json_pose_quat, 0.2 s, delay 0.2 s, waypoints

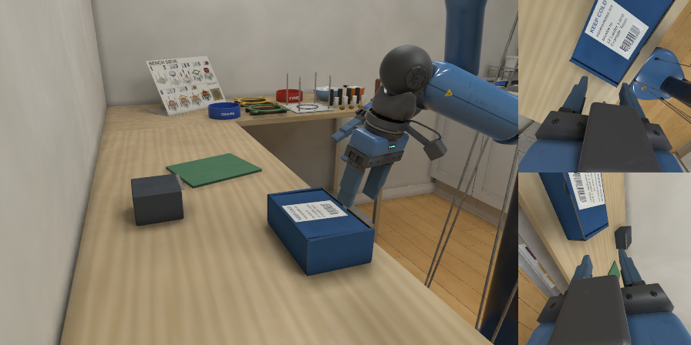R 449 -151 161, 86 -7 -50, 50 -4 87, 50. L 561 63 149, 13 -21 -97, -97 -25 -7, 60. Base. Camera 972 581 432, -36 -86 -35, -92 39 -1
{"right": {"position": [0.449, -0.151, 0.161], "rotation": [0.369, 0.637, 0.587, 0.337], "gripper": 0.050}, "left": {"position": [0.561, 0.063, 0.149], "rotation": [0.044, 0.781, -0.612, 0.117], "gripper": 0.060}, "base": [0.000, 0.000, 0.000]}

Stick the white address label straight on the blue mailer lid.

{"right": {"position": [0.450, -0.152, 0.160], "rotation": [0.371, 0.636, 0.585, 0.340]}, "left": {"position": [0.570, 0.109, 0.158], "rotation": [0.084, 0.827, -0.532, 0.159]}}
